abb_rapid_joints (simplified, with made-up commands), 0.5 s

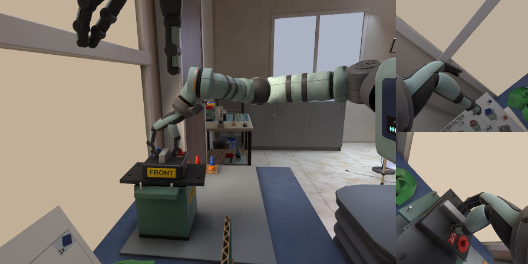R joints 83 42 -60 88 81 -93 86, 609 -86 226, 1 0 -100, 100 7 1, 34, tips 12 16 105, 20 63 106, 5 62 105. L joints 130 85 -98 114 -127 71 -135, 538 240 445, 34 0 -94, -94 0 -34, 81, tips 13 10 103, 18 -89 104, 3 -90 105. Torso joints 257. Base. Camera 426 501 413, 15 -96 -22, -99 -15 -4
T_ROB_R: MoveAbsJ [82.6,42.1,-60.1,88.1,80.8,-92.8,86.2], v10, fine, tool0;
T_ROB_R: g_MoveTo 34.0;
T_ROB_R: Set_thumb [12.5,15.9,104.7];
T_ROB_R: Set_index [20.1,62.7,105.7];
T_ROB_R: Set_middle [5.2,62.3,105.1];
T_ROB_L: MoveAbsJ [129.9,85.2,-97.9,114.2,-126.6,71.5,-135.3], v10, fine, tool0;
T_ROB_L: g_MoveTo 80.6;
T_ROB_L: Set_thumb [12.7,10.3,103.3];
T_ROB_L: Set_index [17.8,-89.0,104.3];
T_ROB_L: Set_middle [3.4,-89.5,105.2];
Set_torso [256.5];
Set_base [0.0,0.0,0.0];

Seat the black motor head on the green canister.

T_ROB_R: MoveAbsJ [83.0,41.9,-60.1,87.9,81.7,-93.4,86.4], v10, fine, tool0;
T_ROB_R: g_MoveTo 18.6;
T_ROB_R: Set_thumb [12.5,21.6,103.7];
T_ROB_R: Set_index [20.2,58.7,104.8];
T_ROB_R: Set_middle [5.2,59.7,105.1];
Set_base [0.2,0.0,0.0];
